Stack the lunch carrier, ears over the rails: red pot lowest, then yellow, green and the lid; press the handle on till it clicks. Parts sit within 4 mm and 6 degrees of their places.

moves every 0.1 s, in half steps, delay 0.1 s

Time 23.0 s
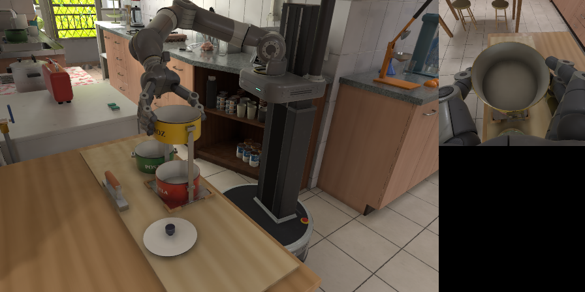C528 R474579440539554426412500453122t500424676i530568678m500570678r470569678e467524587

R501516502e497508500
R500508503e499504498
Re500502500
hold
hold
R500514500
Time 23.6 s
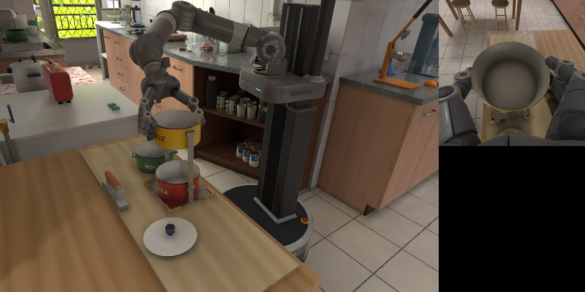C528 R474582440539554426412500453122t500424676i530568678m500570678r470569678e467526587

R500532500
R500550500
R500562500
R501570502
R500570503
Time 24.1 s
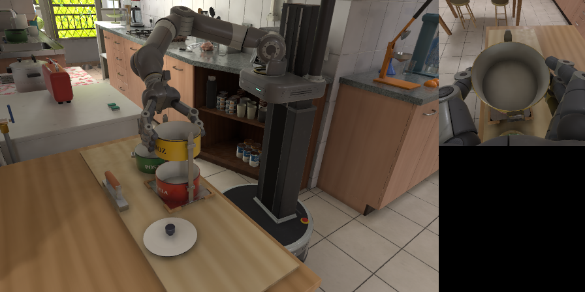C528 R474593440539554426412500453122t500424676i530568678m500570678r470569678e465531586

R498558501
R500542500
R500530500500500500500
R501520502
R500510503
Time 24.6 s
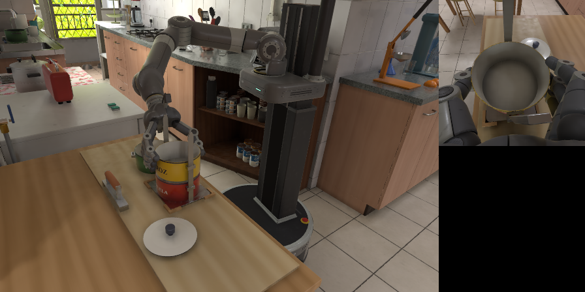C528 R474608440540554426412500453122t500424676i530568678m500570678r470569678e464540584

R501502502
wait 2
Rt500515502i500493501m500491501r500492501
R500500500t500499500i500500501m500500501r500500501
Rt500499500i500501500m500502500r500502500
Rt500498500i500502500m500503500r500502500
Rt500497500i500503500m500503500r500503500
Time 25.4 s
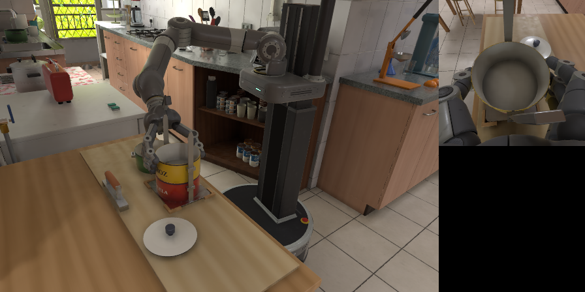C528 R474609440540554426412500453127t500422676i530570679m500572678r470571678e464541584

Rt500493500i500509500m500507500r500509500
Rt500491500i500513500m500510500r500511500
Rt500494500
Rt500498500i500505500
Rt500501500i500501500
R498498504500502500500
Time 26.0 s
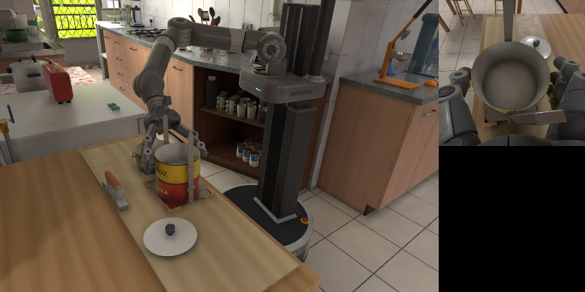C528 R474609440540554426412500453146t500414676i530583679m500583678r470583678e464541584

R493496513500506500500
R486494524500510500500
R484494528500512500500
R484494531500514500500
R486494534500518500500
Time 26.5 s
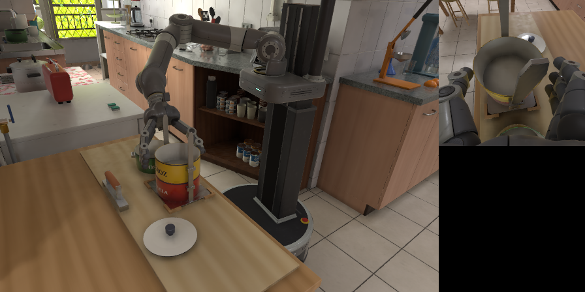C528 R471607446533554423408500460145t500415676i530583679m500583678r470583678e464538590

R486492537500520500500
R486492540501522502500
R484492544503524500500
R482492551503530500500
R481492553502534499500
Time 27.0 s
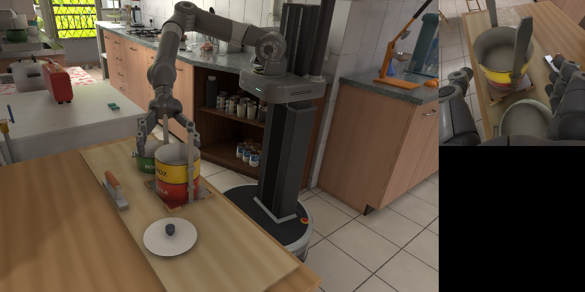C528 R466605457515555418402500482145t500415676i530583679m500583678r470583678e469527601

R483492555502534499500
R483494552503536500500
R485496551503536500500
R488498548503536500500
R485502548503536500500e537428473
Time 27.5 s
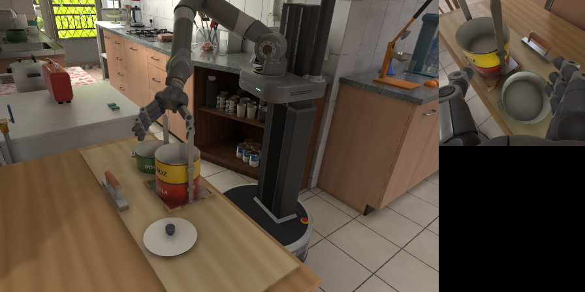C528 R461604472487557419401500516145t500415676i530583679m500583678r470583678e479506606

R487506544503536500500e532440467
R489510537503532500500e523458468
R489512532501528502500e515472470
R493510523500520500500e507484477
R498508514502512499500e503492485
